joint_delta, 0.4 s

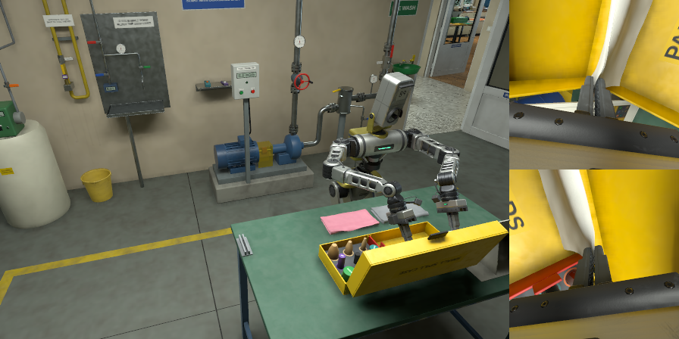R joints 97 40 -90 69 -100 59 -60, 676 -255 165, 61 11 -78, 79 0 62, 4. L joints 96 -3 -88 46 -113 66 -38, 675 -36 165, 62 -10 -78, -78 -1 -62, 5. Torso joints 366. Base. Camera 1458 -1076 1037, -84 22 -49, 26 96 -2

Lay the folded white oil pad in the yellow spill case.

R483515497514498488497498 L485496492509493495518495
